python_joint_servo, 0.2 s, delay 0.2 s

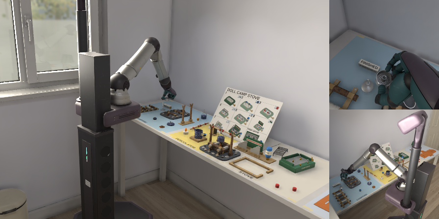R joints -10 58 8 79 -47 1 74, 701 220 92, 4 40 -92, 99 -14 -1, 21, tips 16 22 107, 17 70 108, 6 45 62, -10 43 56, -22 42 51. Torso joints 712. Base. Camera -1004 -1306 746, 71 64 -31, 68 -73 4
arm.servo_j([-0.169, 1.010, 0.146, 1.386, -0.827, 0.024, 1.299])
arm.gripper.move(0.021)
arm.move_thumb(0.016, 0.022, 0.107)
arm.move_index(0.017, 0.070, 0.108)
arm.move_middle(0.006, 0.045, 0.062)
arm.move_ring(-0.010, 0.043, 0.056)
arm.move_little(-0.022, 0.042, 0.051)
torso.move(0.712)
base.move(0.000, 0.000, 0.000)

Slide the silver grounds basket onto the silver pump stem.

arm.servo_j([-0.198, 1.027, 0.126, 1.368, -0.816, 0.017, 1.307])
arm.gripper.move(0.005)
arm.move_thumb(0.016, 0.028, 0.105)
arm.move_index(0.018, 0.062, 0.105)
arm.move_middle(0.006, 0.044, 0.063)
arm.move_ring(-0.011, 0.042, 0.056)
arm.move_little(-0.021, 0.041, 0.051)
